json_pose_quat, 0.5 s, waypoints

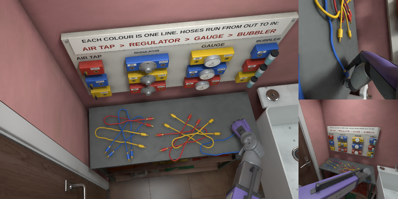R 593 -408 13, 18 -53 -83, 93 37 -4, 9, tips 14 28 122, 15 67 123, 7 37 87, -9 32 78, -19 32 71. Base. Camera 327 128 1277, 38 -9 -92, -24 -97 0
{"arm": {"position": [0.593, -0.408, 0.013], "rotation": [0.231, 0.532, 0.794, -0.180], "gripper": 0.009, "thumb": [0.014, 0.028, 0.122], "index": [0.015, 0.067, 0.123], "middle": [0.007, 0.037, 0.087], "ring": [-0.009, 0.032, 0.078], "little": [-0.019, 0.032, 0.071]}, "base": [0.000, 0.000, 0.000]}

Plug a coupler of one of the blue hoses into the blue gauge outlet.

{"arm": {"position": [0.595, -0.416, 0.010], "rotation": [0.223, 0.528, 0.799, -0.179], "gripper": 0.010, "thumb": [0.015, 0.027, 0.122], "little": [-0.018, 0.033, 0.072]}}
